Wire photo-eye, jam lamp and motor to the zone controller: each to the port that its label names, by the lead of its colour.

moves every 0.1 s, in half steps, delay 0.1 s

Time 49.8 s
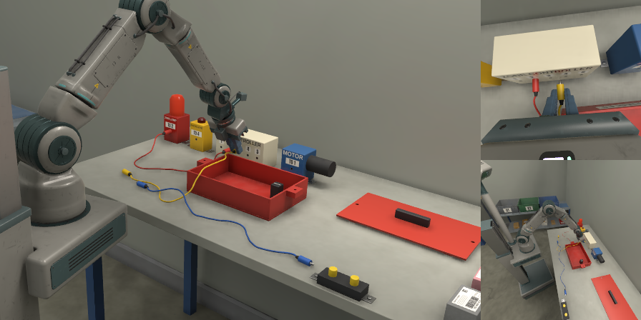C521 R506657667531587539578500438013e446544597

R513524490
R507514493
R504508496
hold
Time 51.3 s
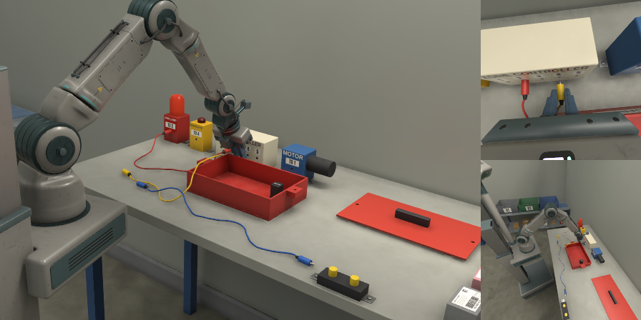C521 R509661666531587539579500438013e451548597

R509498511
R513500513500500500500
R513500515
R514500517
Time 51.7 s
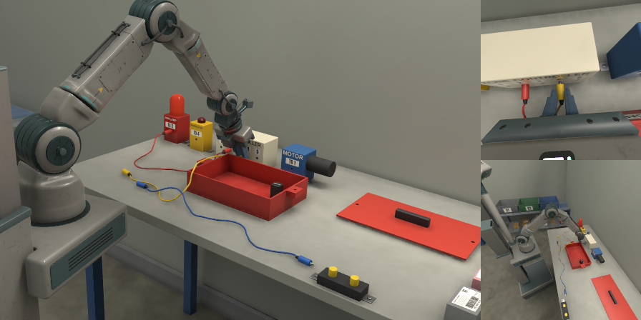C521 R511661668530587539579500439013e452550598

R516500518
R516500518
hold
hold
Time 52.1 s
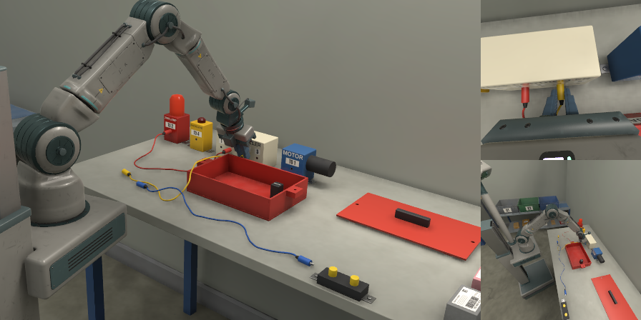C521 R512661669529588538579500439013e452551599

R507500507
R504500501
R501500499
R500498497
